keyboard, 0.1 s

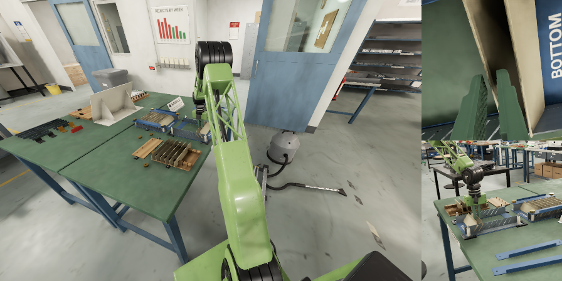R -78 589 958, 0 100 0, 94 0 -35, 13. Base. Camera 628, 0 60 80, 100 0 0

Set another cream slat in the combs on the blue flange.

> r10
